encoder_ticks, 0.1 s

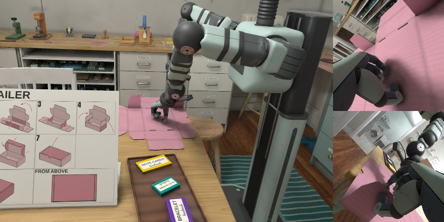R joints 121 51 -5 120 -33 -32 -121, 318 -175 794, 2 46 -89, 4 89 46, 15, tips 14 20 90, 14 59 92, 5 37 62, -8 34 55. L joints 104 2 44 109 15 26 -50, 399 -76 740, 0 -2 -100, -58 82 -1, 14, tips 14 -21 90, 14 -58 91, 5 -36 63, -8 -34 56. Torso joints 657. Base. Camera 514 985 1271, -12 -90 -41, -99 10 6
3427,2624,1986,3418,1673,1685,673,15,14,20,90,14,59,92,5,37,62,-8,34,55,3229,2066,2550,3286,2213,2342,1484,14,14,-21,90,14,-58,91,5,-36,63,-8,-34,56,657,0,0,2048

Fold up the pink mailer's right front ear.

3384,2551,2038,3446,1708,1808,683,15,14,21,90,14,58,91,6,37,62,-8,34,55,3210,2060,2538,3269,2207,2342,1473,26,16,-15,94,12,-70,96,5,-36,63,-8,-33,55,656,0,0,2048
